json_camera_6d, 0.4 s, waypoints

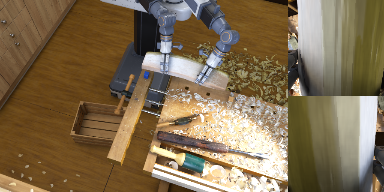R 116 -154 1282, 4 83 56, -21 55 -81, 78, tips 0 -42 145, 12 55 147, -12 52 147. L 294 -98 1254, -38 68 62, 38 -50 78, 81, tips 0 44 145, 12 -55 147, -12 -52 147. Camera 2008, 3 -50 -87
{"right": {"position": [0.116, -0.154, 1.282], "rotation": [0.977, 0.087, -0.195, -0.210, 0.550, -0.808], "gripper": 0.078, "thumb": [0.000, -0.042, 0.145], "index": [0.012, 0.055, 0.147], "middle": [-0.012, 0.052, 0.147]}, "left": {"position": [0.294, -0.098, 1.254], "rotation": [-0.845, -0.531, 0.067, 0.376, -0.500, 0.780], "gripper": 0.081, "thumb": [0.000, 0.044, 0.145], "index": [0.012, -0.055, 0.147], "middle": [-0.012, -0.052, 0.147]}}

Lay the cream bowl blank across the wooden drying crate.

{"right": {"position": [-0.036, -0.138, 1.260], "rotation": [0.984, 0.045, -0.173, -0.167, 0.564, -0.808], "gripper": 0.063, "thumb": [0.000, -0.016, 0.140], "index": [0.012, 0.029, 0.147], "middle": [-0.012, 0.030, 0.147]}, "left": {"position": [0.148, -0.087, 1.233], "rotation": [-0.865, -0.499, 0.049, 0.340, -0.513, 0.788], "gripper": 0.066, "thumb": [0.000, 0.018, 0.141], "index": [0.012, -0.033, 0.148], "middle": [-0.012, -0.030, 0.147]}}
